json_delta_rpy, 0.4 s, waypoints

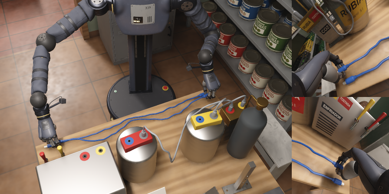R 668 -458 852, 10 8 -99, 97 20 12, 12, tips 15 33 124, 24 60 125, 6 60 125, -10 42 56, -22 42 51. L 431 324 826, 1 0 -100, -95 -33 -1, 12, tips 15 -32 124, 24 -59 125, 6 -59 125, -10 -41 57, -21 -41 52. Base. Camera 1423 -112 2165, -60 6 -80, 9 100 1

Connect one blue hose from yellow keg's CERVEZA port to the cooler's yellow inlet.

{"right": {"position": {"x": -8.0, "y": 40.5, "z": 47.4}, "rotation": {"roll": 11.4, "pitch": -5.4, "yaw": -12.4}, "grip": 0.00, "thumb": {"thumb_x": 3.1, "thumb_y": 26.9, "thumb_z": -11.8}, "index": {"index_x": -2.6, "index_y": -12.6, "index_z": -4.5}, "middle": {"middle_x": -0.6, "middle_y": -13.5, "middle_z": -6.4}, "ring": {"ring_x": 0.1, "ring_y": 1.9, "ring_z": -0.7}, "little": {"little_x": 0.4, "little_y": 0.0, "little_z": -0.2}}, "left": {"position": {"x": 23.2, "y": -30.0, "z": 38.6}, "rotation": {"roll": -4.0, "pitch": -2.8, "yaw": 5.2}, "grip": 0.00, "thumb": {"thumb_x": 2.8, "thumb_y": -28.3, "thumb_z": -12.4}, "index": {"index_x": -2.4, "index_y": 13.1, "index_z": -4.7}, "middle": {"middle_x": -0.7, "middle_y": 13.1, "middle_z": -6.6}, "ring": {"ring_x": 0.0, "ring_y": -2.0, "ring_z": -1.0}, "little": {"little_x": 0.0, "little_y": -1.0, "little_z": -1.0}}}
